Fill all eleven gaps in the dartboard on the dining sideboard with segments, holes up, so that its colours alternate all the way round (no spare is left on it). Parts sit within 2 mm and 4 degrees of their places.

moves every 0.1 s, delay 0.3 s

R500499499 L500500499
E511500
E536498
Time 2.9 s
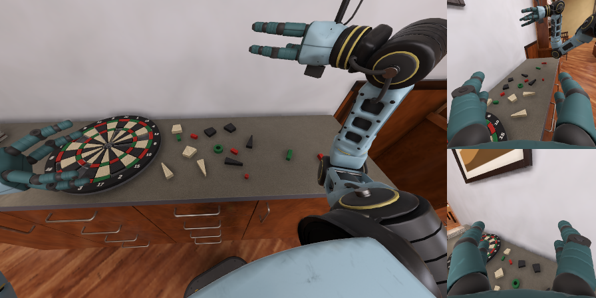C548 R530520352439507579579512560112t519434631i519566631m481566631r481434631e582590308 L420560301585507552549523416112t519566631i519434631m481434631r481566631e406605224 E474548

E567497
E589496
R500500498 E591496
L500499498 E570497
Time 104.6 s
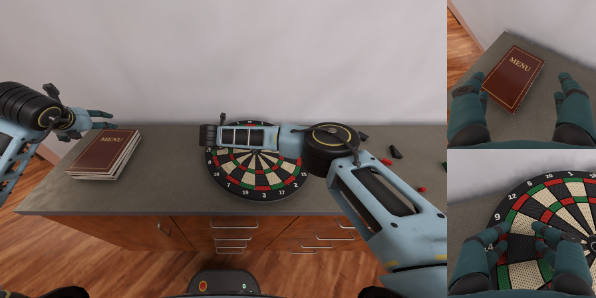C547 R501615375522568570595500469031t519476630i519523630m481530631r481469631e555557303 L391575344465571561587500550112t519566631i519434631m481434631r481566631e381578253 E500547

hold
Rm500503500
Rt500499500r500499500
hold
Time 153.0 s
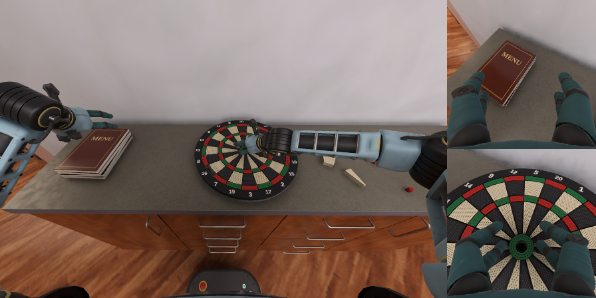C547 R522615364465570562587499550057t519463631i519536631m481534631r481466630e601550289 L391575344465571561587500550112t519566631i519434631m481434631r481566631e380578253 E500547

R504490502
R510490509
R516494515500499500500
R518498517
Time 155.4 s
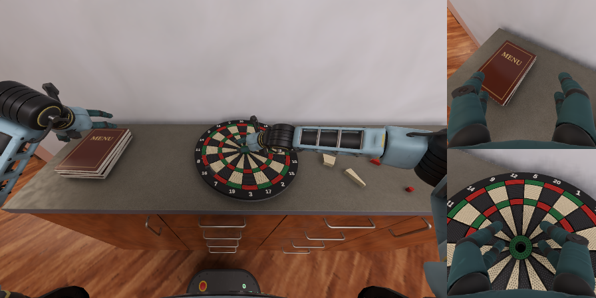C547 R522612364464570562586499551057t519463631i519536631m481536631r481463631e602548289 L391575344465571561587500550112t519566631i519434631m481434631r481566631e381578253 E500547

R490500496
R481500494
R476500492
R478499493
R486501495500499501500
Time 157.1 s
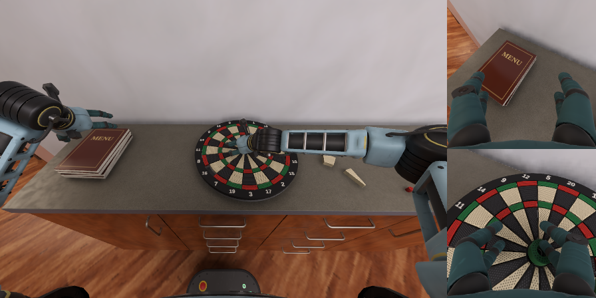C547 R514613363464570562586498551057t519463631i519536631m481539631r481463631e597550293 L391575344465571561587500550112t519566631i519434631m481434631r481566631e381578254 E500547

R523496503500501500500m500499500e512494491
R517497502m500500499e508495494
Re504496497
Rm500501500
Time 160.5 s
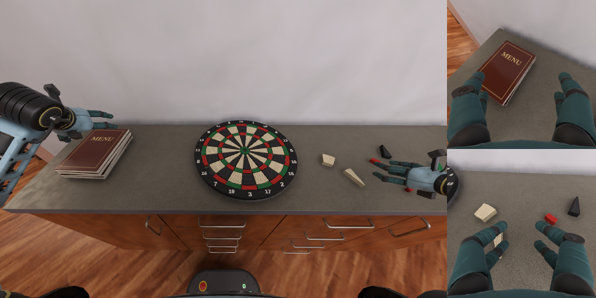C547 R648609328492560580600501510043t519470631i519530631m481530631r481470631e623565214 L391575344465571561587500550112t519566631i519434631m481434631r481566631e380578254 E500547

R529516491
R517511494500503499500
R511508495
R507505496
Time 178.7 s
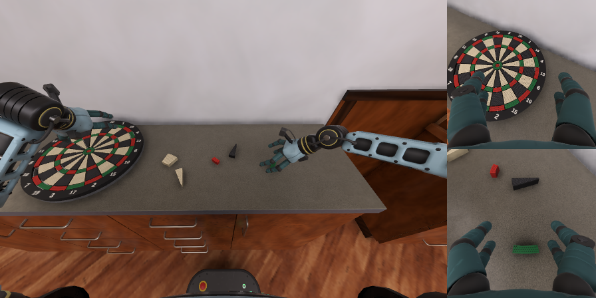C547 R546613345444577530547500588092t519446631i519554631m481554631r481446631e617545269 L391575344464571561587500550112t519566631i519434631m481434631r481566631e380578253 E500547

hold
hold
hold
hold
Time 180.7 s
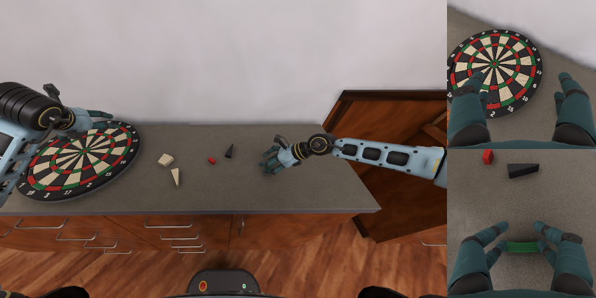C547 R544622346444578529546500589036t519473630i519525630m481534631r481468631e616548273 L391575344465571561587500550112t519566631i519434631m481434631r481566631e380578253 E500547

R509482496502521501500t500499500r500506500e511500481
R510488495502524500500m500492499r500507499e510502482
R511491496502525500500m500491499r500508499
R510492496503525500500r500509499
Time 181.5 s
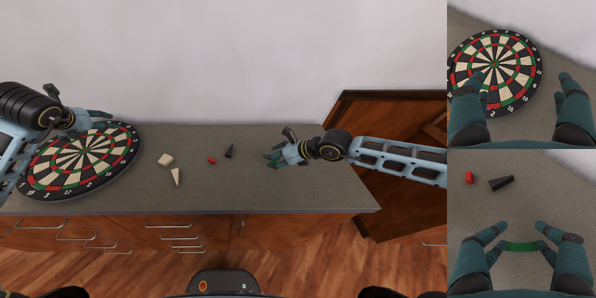C547 R549611345458576549574497567042t519471631i519529631m481533632r481467632e621546264 L391575344465571561587500550112t519566631i519434631m481434631r481566631e380578253 E500547

R511495496503525500500m500488498
R511496496503525499500m500487498r500513498
R511496496503525499500r500514498
R511497495503525499500m500486497
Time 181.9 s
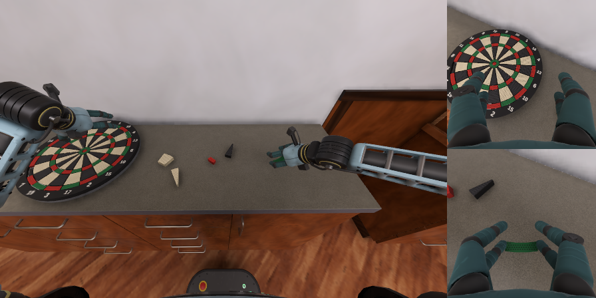C547 R553609344474574561590496544042t519471631i519529631m481532632r481467631e622547261 L391575344465571561587500550112t519566631i519434631m481434631r481566631e380578253 E500547

R512497495502525499500r500515497
R512499495502525498500m500485497r500516497e489496520
R512499495502525498500e487496522
R512499495502525498500m500484497r500517497e486494523
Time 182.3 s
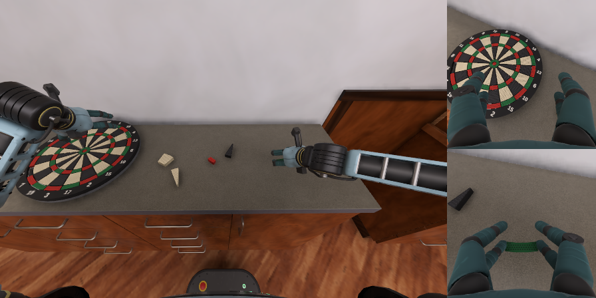C547 R557608344493572569598494516042t519471631i519529631m481532632r481467631e621548263 L391575344465571561587500550112t519566631i519434631m481434631r481566631e380578253 E500547

R512499495502525498500m500484496r500518496e485498523
R512499495502525498500m500483496e485498523
R512500495502525498500r500519496e484499523
R512500495501525498500m500482496e482499523
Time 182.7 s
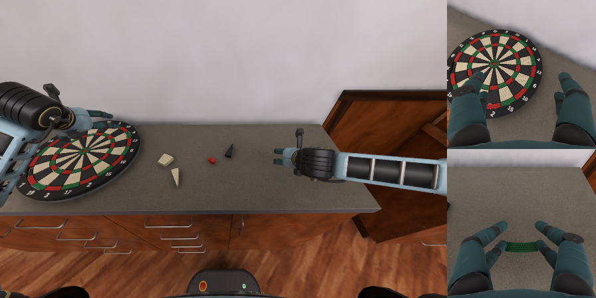C547 R561608342514571569599492488042t519471631i519529631m481532631r481467631e618547269 L391575344465571561587500550112t519566631i519434631m481434631r481566631e380578253 E500547

R512500495501525497500r500520496e480496524
R512500495501525497500m500481496r500520495e481496522
R512499495501525497500r500521495
R512500494501525498500m500480495
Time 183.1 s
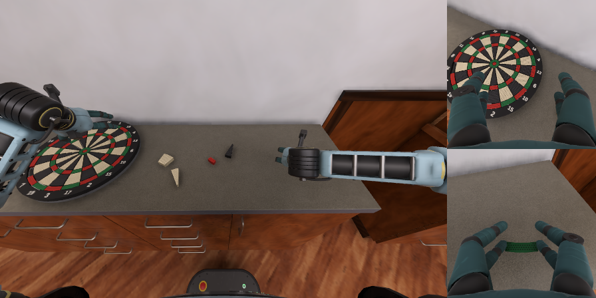C547 R566608341535569564591491460042t519471631i519529631m481532631r481468631e613547276 L391575344465571561587500550112t519566631i519434631m481434631r481566631e380578253 E500547

R511499495500524498500m500479495r500522495
R510500495500521498500
R508500496500516498500m500478495r500523494
R505500497500510498500
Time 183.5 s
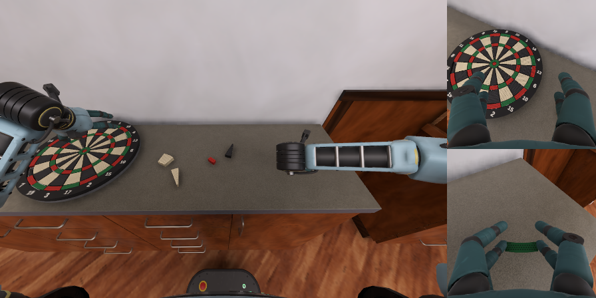C547 R570608339553567551576489436042t519471631i519529631m481532631r481468631e608546283 L391575344465571561587500550112t519566631i519434631m481434631r481566631e381578253 E500547

R503499498500505499500m500477494r500524494
hold
Rm500476494r500525493
hold
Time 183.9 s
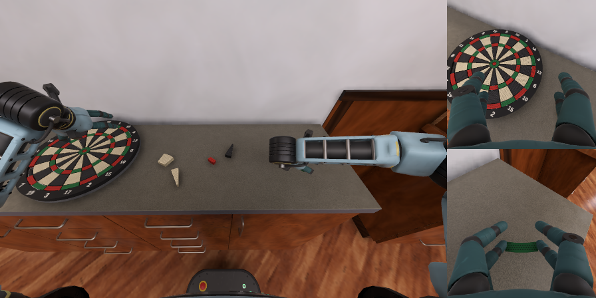C547 R573608338564566539561488421042t519471631i519529631m481532631r481468631e604547286 L391575344465571561587500550112t519566631i519434631m481434631r481566631e381578253 E500547

Rm500475494r500526493
Rm500475493
Rm500474493 B500501500
Rr500527492 B500504500
Rm500473493 B500508500
Rm500473492r500528492 B500512500
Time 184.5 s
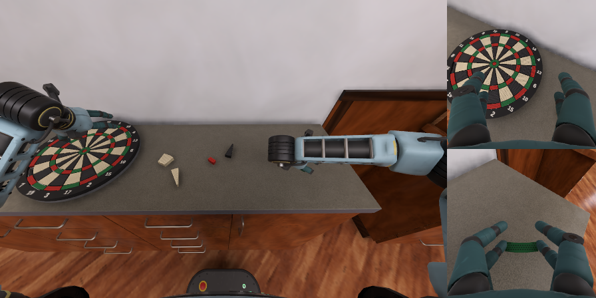C547 R573607338565566538559487421042t519471631i519529631m481532631r481468631e604547287 L391575344465571561587500550112t519566631i519434631m481434631r481566631e380578253 E500547

Rm500472492 B500516500
Rr500529492 B500521500
Rm500471492r500529491 B500525500
B500529500
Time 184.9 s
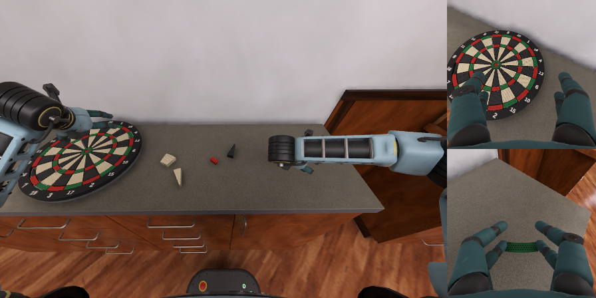C547 R573608338565566538559487421042t519471631i519529631m481532631r481468631e604547287 L391575344464571561587500550112t519566631i519434631m481434631r481566631e381578253 E500547

Rm500470491r500530491 B499532500
B499536500
B500540500
Rm500469490r500531490 B500544500
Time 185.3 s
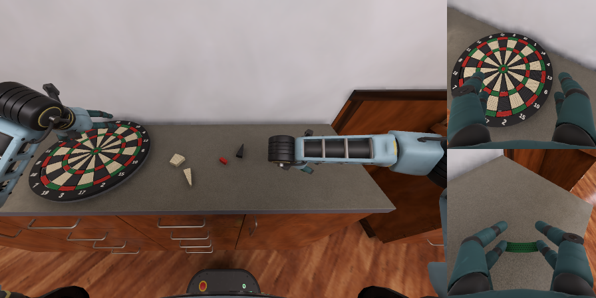C547 R573608338565566538559487421042t519471631i519529631m481532631r481468631e605547287 L391575344464571561587500550112t519566631i519434631m481434631r481566631e382578253 E500547

R499500500 B500547500
Rm500468490r500532490 B499550500
B500553500
Rm500467489r500533489 B500556500
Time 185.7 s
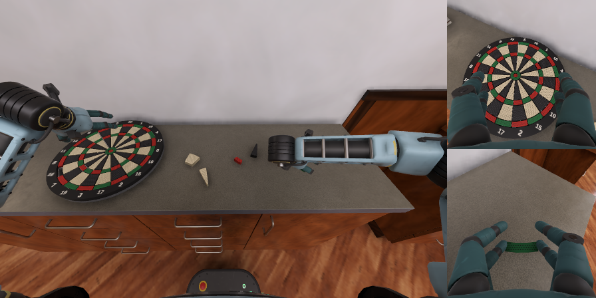C547 R573608338565566538559487421042t519471631i519529631m481532631r481468631e606547287 L391575344464571561587500550112t519566631i519434631m481434631r481566631e382578253 E500547

B500558500
Rm500466489 B499561500
Rr500534489 B499563500
Rm500465488 B499566500
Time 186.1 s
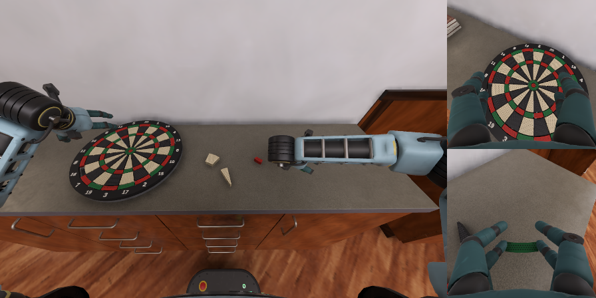C547 R573608338565566538559487421042t519471631i519529631m481532631r481468631e606547287 L391575344465571561587500550112t519566631i519434631m481434631r481566631e383578253 E500547

Rr500534488 B500567500
Rr500535488 B500569500
Rm500464488 B499570500
Rm500464487 B499572500
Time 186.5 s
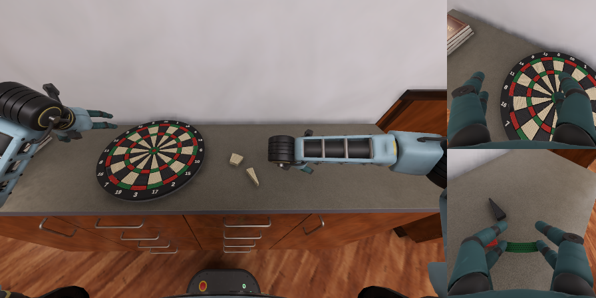C547 R573608338565566538559487421042t519471631i519529631m481532631r481468631e607547287 L391575344465571561587500550112t519566631i519434631m481434631r481566631e384578253 E500547

Rr500536487 B499573499
Rm500463487 B500573499
Rm500463486r500537487 B500573500
B500574501
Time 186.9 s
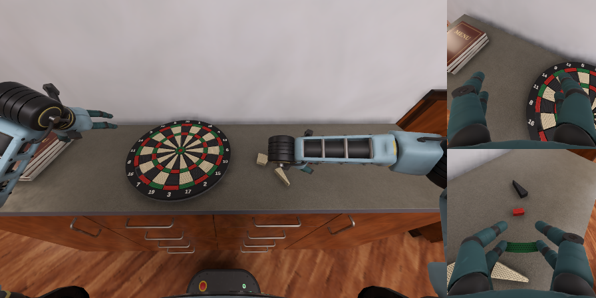C547 R573608338565566538559487421042t519471631i519529631m481532631r481468631e607547287 L391575344465571561587500550112t519566631i519434631m481434631r481566631e384578253 E500547

Rm500462486r500537486 B499574500
Rr500538486 B499574500
Rm500461485 B499573500
B500572500
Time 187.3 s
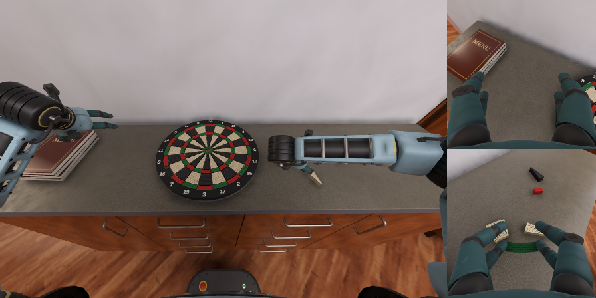C547 R573608338565566538559487421042t519471631i519529631m481532631r481468631e607547287 L391575344465571561587500550112t519566631i519434631m481434631r481566631e384578253 E500547

Rr500539485 B500571499
Rm500460484 B499570500
B499568500
B499566500
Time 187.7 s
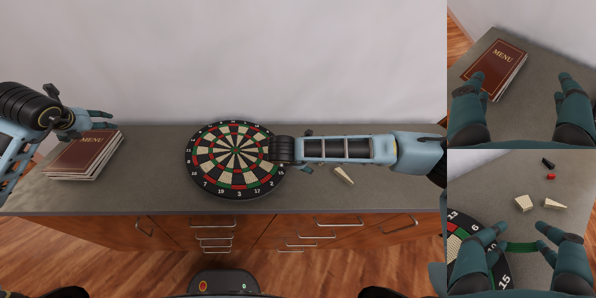C547 R573607338565566538559487421042t519471631i519529631m481532631r481468631e608547287 L391575344465571561587500550112t519566631i519434631m481434631r481566631e384578253 E500547

Rm500459484r500540484 B500564500
B500562500
B500560500
B499558500
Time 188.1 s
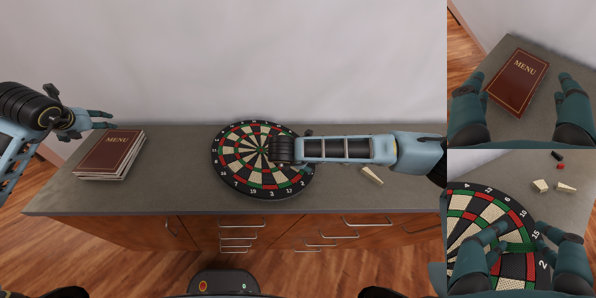C547 R573607338565566538559487421042t519471631i519529631m481532631r481468631e607547287 L391575344465571561587500550112t519566631i519434631m481434631r481566631e384578253 E500547

B499555500
B499551500
B500548500
B500545500
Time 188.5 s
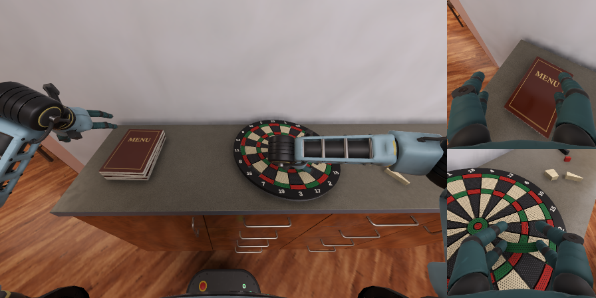C547 R573608338565566538559487421042t519471631i519529631m481532631r481468631e607547286 L391575344465571561587500550112t519566631i519434631m481434631r481566631e384578253 E500547

B500542500
B500538500
B500534500
B500531500
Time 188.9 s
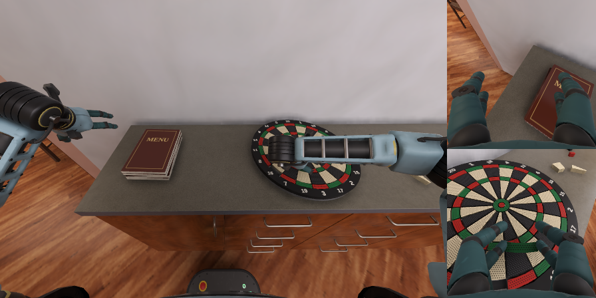C547 R574608338565566538559487421042t519471631i519529631m481532631r481468631e606547287 L391575344465571561587500550112t519566631i519434631m481434631r481566631e383578253 E500547

B499527500
B499523500
B500518500
B500514500
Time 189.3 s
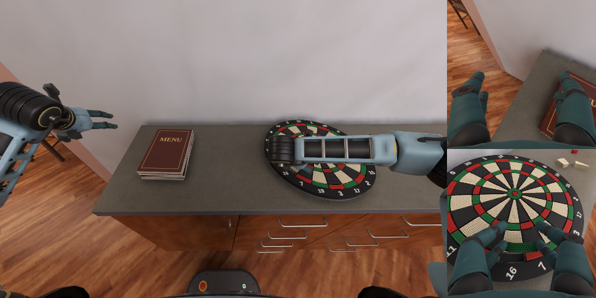C547 R574608338565566538559487421042t519471631i519529631m481532631r481468631e606547287 L391575344465571561587500550112t519566631i519434631m481434631r481566631e382578253 E500547

B500510500
B500506500
hold
hold
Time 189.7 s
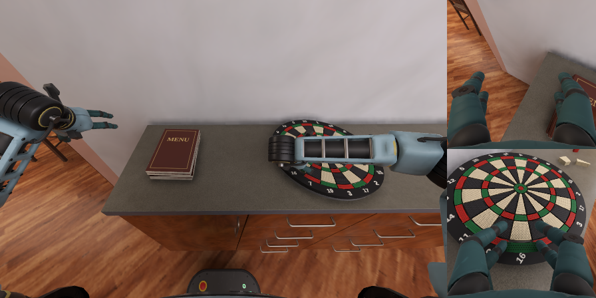C547 R574607338565566538559487421042t519471631i519529631m481532631r481468631e605547287 L391575344465571561587500550112t519566631i519434631m481434631r481566631e382578253 E500547

hold
hold
hold
R504504500500500504500
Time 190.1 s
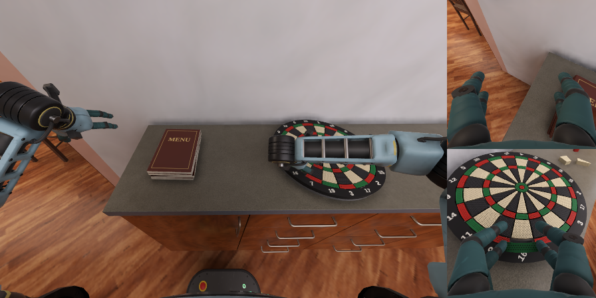C547 R573608338565566538559487421042t519471631i519529631m481532631r481468631e604547287 L391575344465571561587500550112t519566631i519434631m481434631r481566631e381578253 E500547

R509508500500500509500
R514512500500500513500
R515513500500500514500
R512513500501500512500
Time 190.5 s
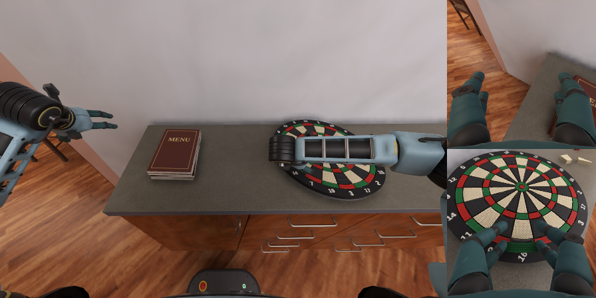C547 R574608338564567538560488421042t519471631i519529631m481532631r481468631e604547286 L391575344465571561587500550112t519566631i519434631m481434631r481566631e381578253 E500547

R509512500501500509500
R505510500
hold
R501503499500500501500
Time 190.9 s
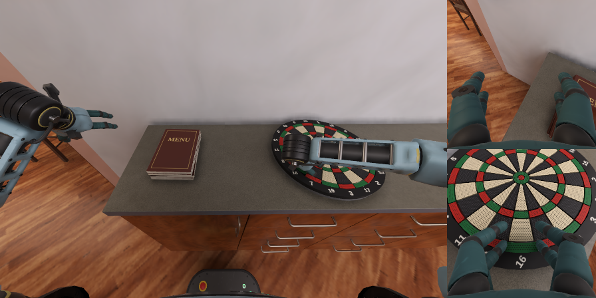C547 R578613338553575538561497420042t519471631i519529631m481532631r481468631e610548280 L391575344465571561587500550112t519566631i519434631m481434631r481566631e380578253 E500547

hold
hold
hold
hold
hold
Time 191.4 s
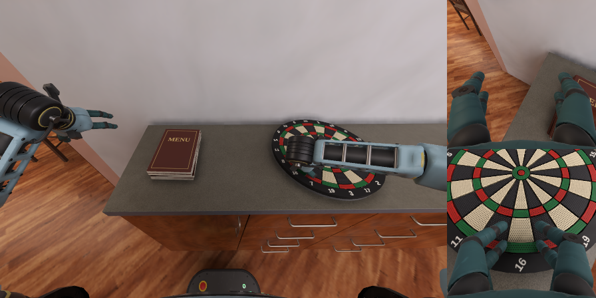C547 R579615339551577538561500420042t519471631i519529631m481532631r481468631e612549278 L391575344465571561587500550112t519566631i519434631m481434631r481566631e380578253 E500547

R500500499
hold
hold
R499499499
R498498499501500499500
R498499499
R499500499
R500501499500500500500
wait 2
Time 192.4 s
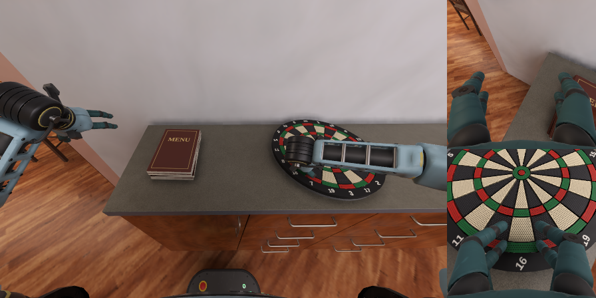C547 R578615339551577539561500420042t519471631i519529631m481532631r481468631e612549278 L391575344465571561587500550112t519566631i519434631m481434631r481566631e380578253 E500547

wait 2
Rt500489500i500512500m500469490r500531490
Rm500471490r500529490
Rm500472491r500528491
Rm500474492r500526492
Rm500475492r500525492
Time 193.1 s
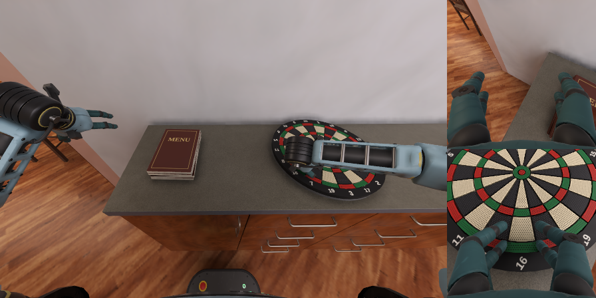C547 R578615339551577539561500420046t519469631i519531631m481532631r481468631e612550279 L391575344465571561587500550112t519566631i519434631m481434631r481566631e380578253 E500547

Rt500499500m500477493r500523493
Rm500478494r500521494
Rm500480494r500520494
Rm500481495r500518495
Rm500483495r500517496
Rm500484496r500515496
Rm500486497r500514497
Rm500487497r500512497
Rm500489498r500511498
Rm500490498r500509499
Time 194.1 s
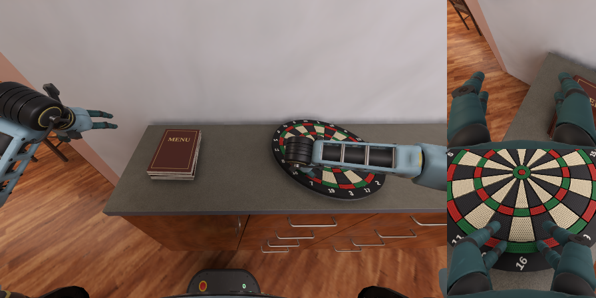C547 R578615339551577539561500420065t519459631i519541631m481532630r481467630e612550279 L391575344465571561587500550112t519566631i519434631m481434631r481566631e380578253 E500547

Rm500492499r500508499
Rm500493499r500507499
Rm500495500r500505500
Rm500496500r500504500
Rm500498500r500502500
Rm500499500r500501500
Rm500501500r500499500
Rm500501500r500498500
Rm500502500r500497501
Rm500503500r500496501
Rm500505500r500496500
Rm500505500r500495500
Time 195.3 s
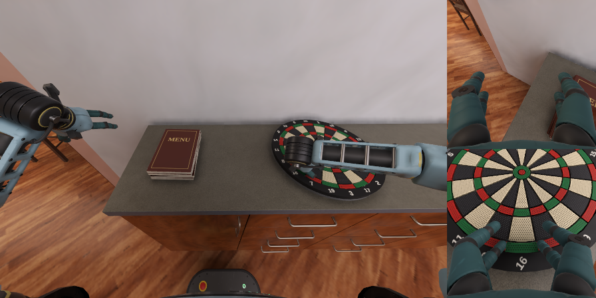C547 R578615339551577539561500420065t519459631i519541631m481535631r481466631e612550279 L391575344465571561587500550112t519566631i519434631m481434631r481566631e380578253 E500547

Rr500495500
Rr500496500
Rr500496500
hold
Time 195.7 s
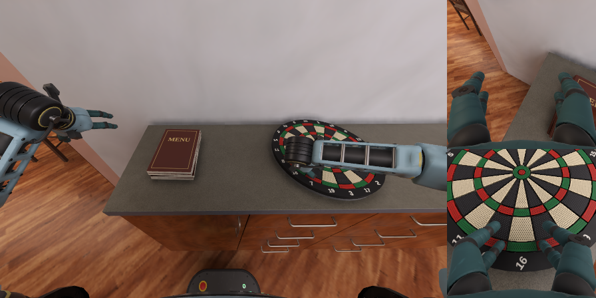C547 R578615339551577539561500420065t519459631i519541631m481539631r481462631e612550279 L391575344465571561587500550112t519566631i519434631m481434631r481566631e380578253 E500547

hold
R507487500500499500500t500495500i500505500m500506500r500493500
R516474502501498499500r500492500
R531463505501495498500m500505500r500496500
R543459506502493498500r500500499
R547453507502491497500r500502500
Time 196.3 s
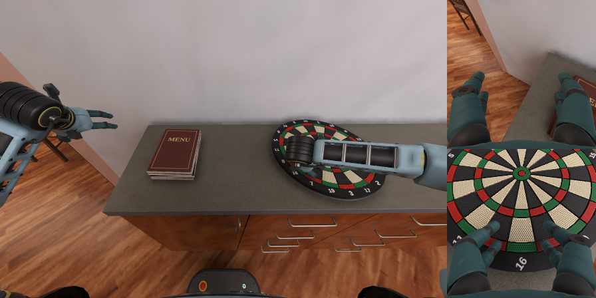C547 R579613339551577539561500421069t519457631i519542631m481542631r481456631e612549278 L391575344465571561587500550112t519566631i519434631m481434631r481566631e381578253 E500547

R546448506503491497500
R543444506503490497500
R540444506503491497500
R534451505503492497500
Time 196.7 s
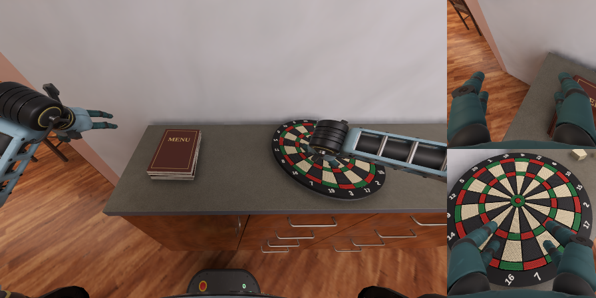C547 R592599341549575545567500426074t519455631i519545631m481545631r481454631e619547267 L391575344465571561587500550112t519566631i519434631m481434631r481566631e380578253 E500547

R527461504503494498500
R519473502502496498500
R513481501
hold
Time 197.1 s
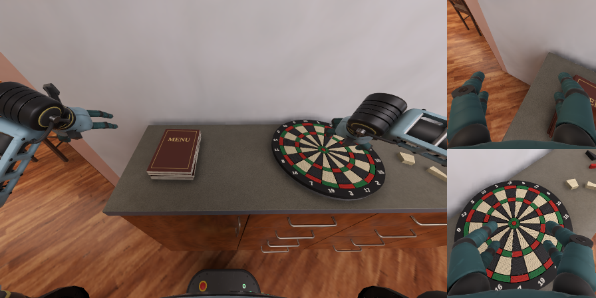C547 R604582344546572552575500434074t519455631i519545631m481546631r481454631e625546255 L391575344465571561587500550112t519566631i519434631m481434631r481566631e380578254 E500547

hold
R501498499500499500500
R500499499
hold
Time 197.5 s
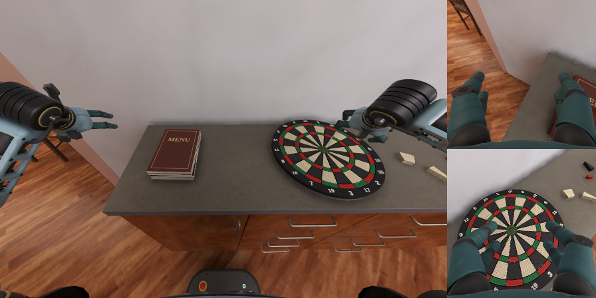C547 R609576345546571554576500436074t519455631i519545631m481546631r481454631e625547251 L391575344465571561587500550112t519566631i519434631m481434631r481566631e380578254 E500547

hold
hold
hold
hold
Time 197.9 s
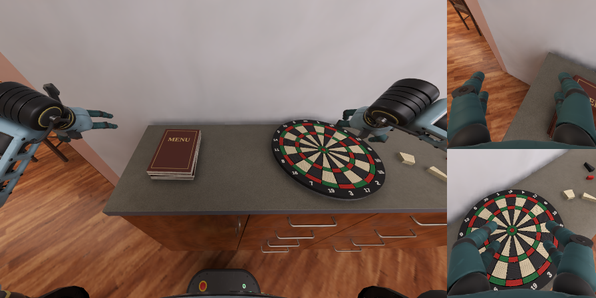C547 R609576345545571554577500436074t519455631i519545631m481546631r481454631e626547251 L391575344465571561587500550112t519566631i519434631m481434631r481566631e380578253 E500547

hold
hold
hold
hold
